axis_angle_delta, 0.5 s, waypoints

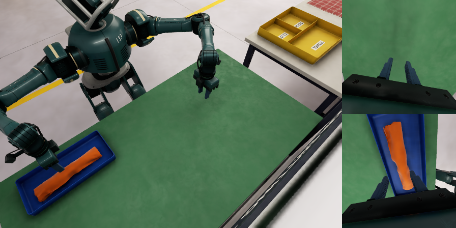R 431 -428 1004, 1 1 -100, -100 -4 -1, 58. L 525 242 998, 0 1 -100, 100 0 0, 34. Base. Camera 944 -257 1755, -46 33 -82, 61 79 -2

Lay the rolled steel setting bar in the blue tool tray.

right position: 0.2 0.0 0.2; rotation: -0.40 0.91 0.09 0.1
left position: 0.0 0.0 0.0
base: 0.0 0.0 0.0
